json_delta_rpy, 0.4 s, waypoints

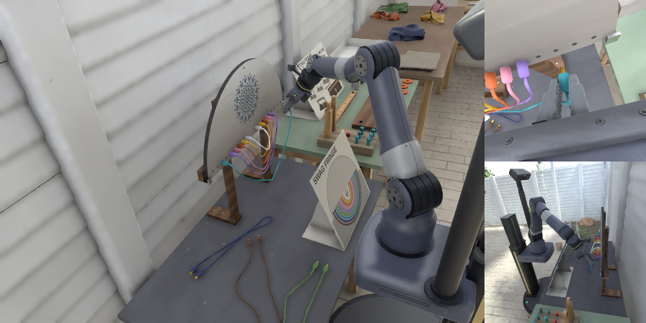R 583 -354 344, 57 -1 -82, -4 -100 -2, 13. Base. Camera 28 868 1040, 45 -69 -57, -87 -48 -10

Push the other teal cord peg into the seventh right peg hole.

{"arm": {"position": {"x": 14.1, "y": -1.0, "z": -3.5}, "rotation": {"roll": -0.3, "pitch": -1.4, "yaw": 1.4}, "grip": 0.00}, "base": {"forward": 0.1, "left": 0.0, "turn_left": 0.0}}
